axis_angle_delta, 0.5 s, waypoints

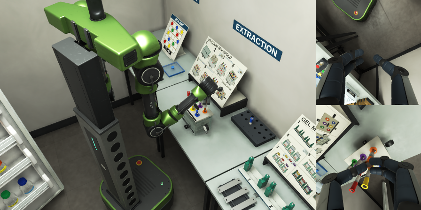R 434 -278 1045, 15 11 -98, -74 -64 -19, 3, tips 0 -11 128, 12 10 129, -12 9 130. L 203 482 946, 7 -12 -99, -50 86 -14, 22, tips 0 20 146, 12 -19 146, -12 -18 146. Base. Camera -482 -950 2148, 45 54 -71, 72 -69 -7

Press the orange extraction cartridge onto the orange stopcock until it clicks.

right position: 0.0 0.0 0.0; rotation: -0.75 0.64 0.16 0.2; gripper: 1.6; thumb: 0.0 -0.9 0.1; index: 0.0 0.8 0.0; middle: 0.0 0.9 0.0
left position: 0.0 0.0 0.0; gripper: 2.2; thumb: 0.0 0.0 0.0; index: 0.0 0.0 0.0; middle: 0.0 0.0 0.0
base: 0.0 0.0 0.0
